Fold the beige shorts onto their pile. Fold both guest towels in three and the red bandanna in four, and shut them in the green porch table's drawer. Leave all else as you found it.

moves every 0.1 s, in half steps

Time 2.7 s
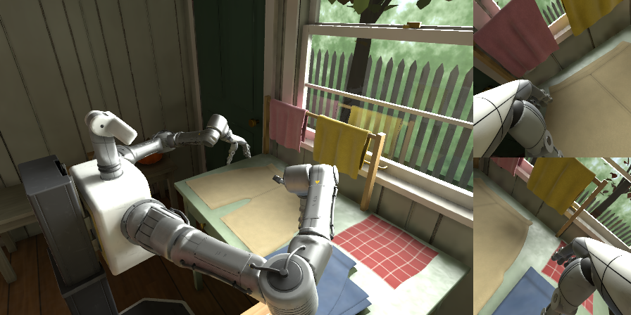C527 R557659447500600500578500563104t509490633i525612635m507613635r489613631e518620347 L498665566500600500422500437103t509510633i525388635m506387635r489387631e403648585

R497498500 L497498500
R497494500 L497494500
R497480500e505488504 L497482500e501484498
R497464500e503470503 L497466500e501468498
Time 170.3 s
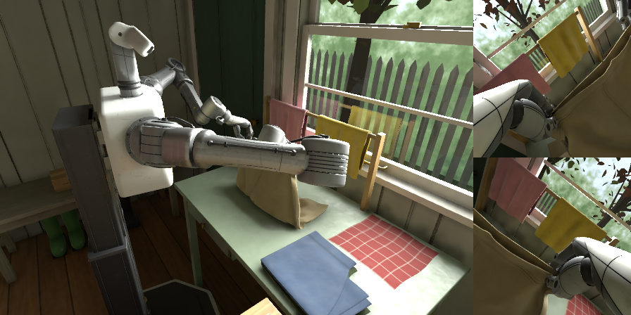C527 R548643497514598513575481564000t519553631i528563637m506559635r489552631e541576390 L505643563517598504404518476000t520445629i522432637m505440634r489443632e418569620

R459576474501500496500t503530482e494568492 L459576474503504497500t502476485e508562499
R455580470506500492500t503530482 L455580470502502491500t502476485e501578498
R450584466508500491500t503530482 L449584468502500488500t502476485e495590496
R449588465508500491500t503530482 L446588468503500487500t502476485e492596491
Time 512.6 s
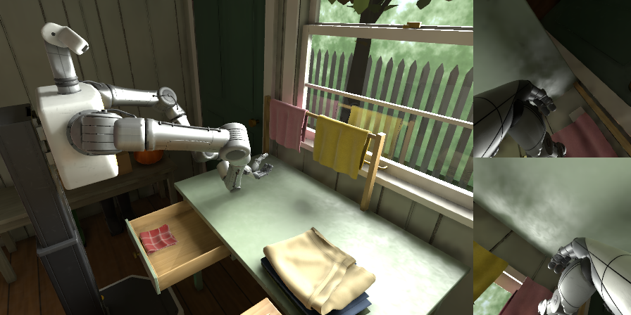C527 R533665558576466556527594520059t512513634i525588636m507588636r489589631e494597468 L506666600583466545470406484059t512487634i525412635m507412635r488411631e408598602

B541498499
B536498500
B531499500
B525499499
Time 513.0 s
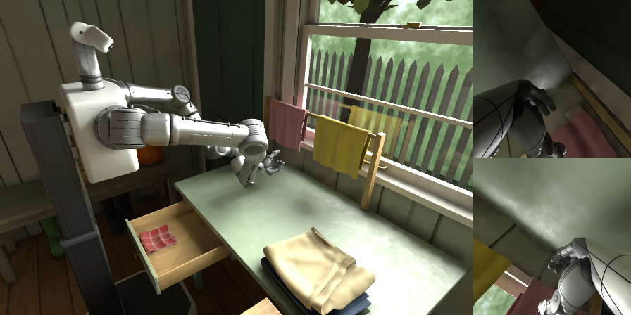C527 R548665566576466556527594520059t512513634i525588636m507588636r489589631e508597476 L521666608583466545470406484059t512487634i525412635m507412635r488411631e422598610

B519499499
B511499500
hold
hold
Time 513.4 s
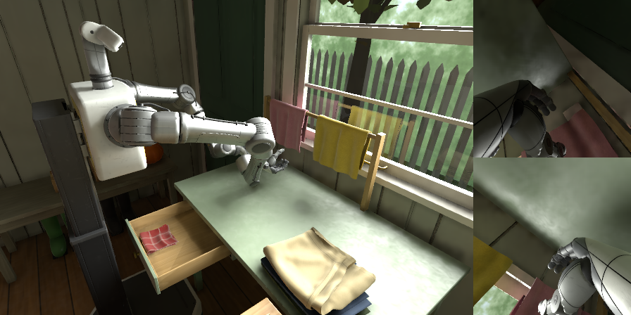C527 R554666569576466556527594520059t512513634i525588636m507588636r489589631e512597478 L528666612583466545470406484059t512487634i525412635m507412635r488411631e427598613

hold
hold
hold
hold
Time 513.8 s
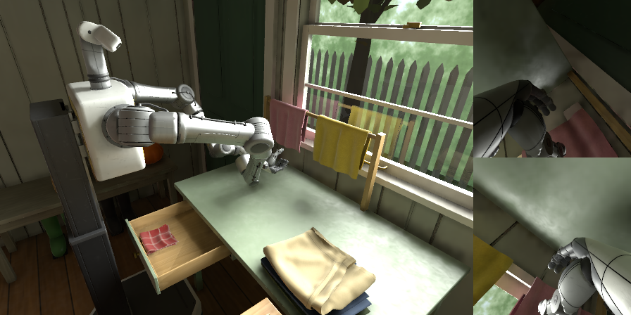C527 R554665569576466556527594520059t512513634i525588636m507588636r489589631e512597478 L527666611583466545470406484059t512487634i525412635m507412635r488411631e427598612

R498498499
hold
hold
hold
